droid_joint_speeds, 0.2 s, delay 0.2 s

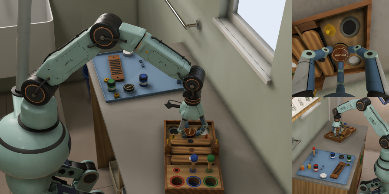R joints 29 31 81 7 58 -60, 482 -270 46, 0 0 -100, 88 47 0, 45, tips 0 -31 146, 26 15 146, -26 16 146. Torso joints 164. Base. Camera -55 -1416 1189, 24 75 -61, 95 -30 0

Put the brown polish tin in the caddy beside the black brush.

[0.00, 0.02, -0.02, 0.00, 0.00, 0.00, 0.79, 0.000, 0.000, 0.000, 0.000, 0.000, 0.000, 0.000, 0.000, 0.000, 0.000, 0.000, 0.000, 0.00]
